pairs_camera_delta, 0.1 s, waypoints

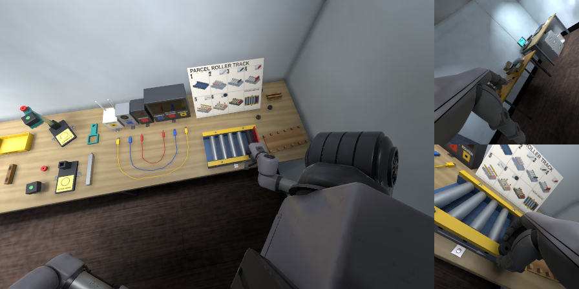R 181 58 888, 1 38 93, -11 -92 38, 33, tips 15 23 124, 23 70 125, 5 71 125, -11 41 62, -27 38 57. L -487 558 451, 4 75 66, 36 -62 69, 96, tips 15 12 123, 26 -105 124, 5 -106 125, -16 -106 122, -40 -102 103. Base. Head -60 68. Camera 924, 0 -37 -93

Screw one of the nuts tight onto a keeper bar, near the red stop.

R: position x=+1 y=+1 z=+0 rotation rx=-0.1 ry=-15.0 rz=-35.5 grip=-1 thumb thumb_x=+0 thumb_y=+0 thumb_z=+0 index index_x=+0 index_y=-1 index_z=+0 middle middle_x=+0 middle_y=+0 middle_z=+1 ring ring_x=+0 ring_y=-1 ring_z=+3 little little_x=+0 little_y=+0 little_z=+1 | L: position x=+0 y=+0 z=+1 rotation rx=+0.4 ry=-0.3 rz=+0.2 thumb thumb_x=+0 thumb_y=+0 thumb_z=+0 | base forward=+0 left=+0 turn_left=+0.0 | head pan=+0.3 tilt=+0.0
